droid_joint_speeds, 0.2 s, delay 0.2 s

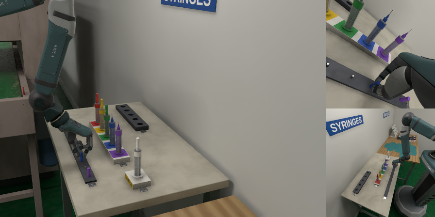R joints 33 61 138 -56 0, 360 -174 38, 0 0 -100, 84 -54 0, 0, tips 15 35 124, 16 57 125, 7 44 72. Torso joints 799. Base. Camera -145 -1120 597, 64 69 -34, 74 -67 3

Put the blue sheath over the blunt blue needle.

[-0.01, -0.31, 0.19, 0.12, 0.01, 0.99, 0.000, 0.000, 0.000, 0.000, 0.000, 0.000, 0.000, 0.000, 0.000, 0.000, 0.000, 0.000, 0.00]
